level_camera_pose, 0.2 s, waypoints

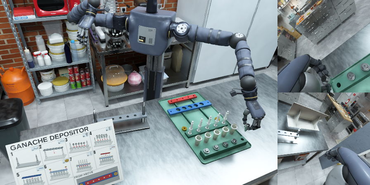R -287 512 1202, 0 100 0, -40 0 -92, 96, tips 15 -12 123, 21 106 124, 4 106 125, -13 107 122, -28 104 102. L 586 769 750, 0 100 -1, -36 1 93, 22, tips 16 -27 124, 23 -65 125, 6 -64 125, -10 -41 57, -22 -41 52. Base. Camera 914, 1 60 80, 100 -2 0
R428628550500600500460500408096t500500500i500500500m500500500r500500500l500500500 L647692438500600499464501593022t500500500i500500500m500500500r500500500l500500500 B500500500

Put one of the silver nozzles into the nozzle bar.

L639683438500600500468500595008t501486497i499507499m500507498r500499499l500499499
